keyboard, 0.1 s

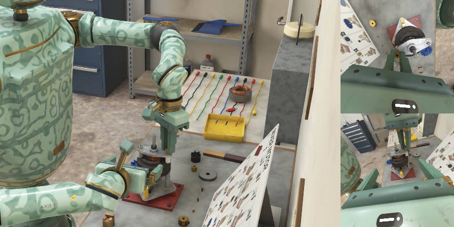R -71 630 931, 26 30 92, 96 0 -27, 110. L 9 654 1057, 0 100 -1, -64 1 77, 15. Base. Camera 823, 1 46 89, 100 -2 0

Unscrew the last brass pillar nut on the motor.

L> q13 x5
